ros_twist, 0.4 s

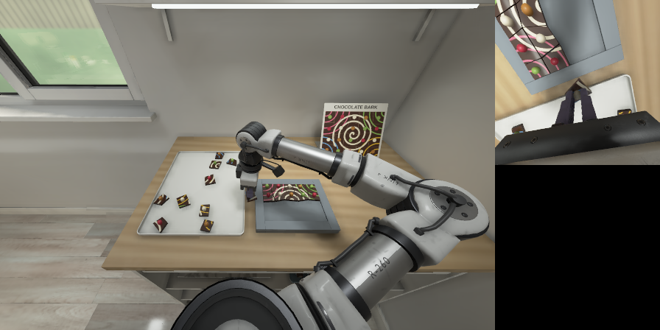R 613 -74 79, 0 0 -100, -95 30 0, 13. Base. Head -8 42. Camera 253 -12 535, 74 -10 -67, -14 -99 0

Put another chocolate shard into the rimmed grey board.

twist: {linear: {x: -0.034, y: -0.072, z: 0.002}, angular: {x: 0.01, y: -0.01, z: 1.24}}
gripper: {position: 0.009}
cmd_vel: {linear: {x: 0.000, y: 0.000}, angular: {z: 0.000}}
head: {pan: 0.00, tilt: 0.00}
